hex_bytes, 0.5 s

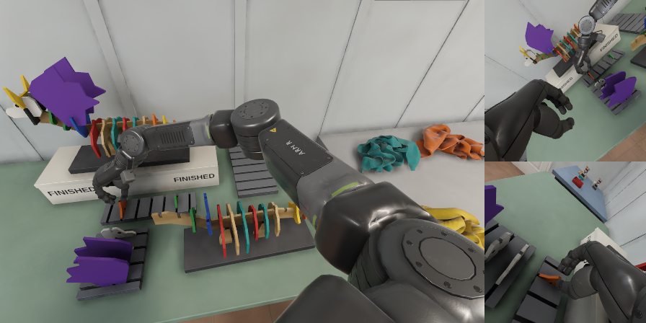R -355 529 406, -6 100 -2, -98 -6 -17, 13, tips 15 33 125, 24 61 126, 6 61 125, -10 40 66, -21 39 59. L -439 304 121, 0 100 6, 0 6 -100, 12, tips 15 -33 124, 24 -60 126, 6 -60 125, -10 -40 66, -22 -39 59. Base. Head -40 41. Camera 1406, 1 68 73, 100 -2 0

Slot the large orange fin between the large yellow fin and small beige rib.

7E37E897F81B7F47FEECE7FE8308018007B78017FA7C9800800800800800800800800800800800800800DF2800800800800800800800800800800800800800800800800800800800800
